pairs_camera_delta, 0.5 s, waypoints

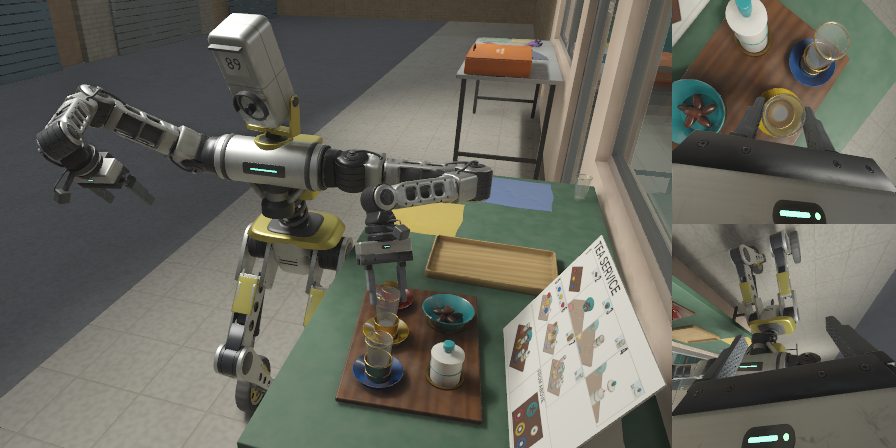R -470 -59 1193, 33 50 80, -91 -5 41, 110. L 109 154 1104, 9 99 -5, -98 8 -16, 52. Base. Camera 755, 0 -89 -45

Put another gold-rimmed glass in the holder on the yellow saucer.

R: position x=+0 y=+0 z=+0 | L: position x=+0 y=+9 z=+4 grip=-3 | base forward=+0 left=+0 turn_left=+0.0
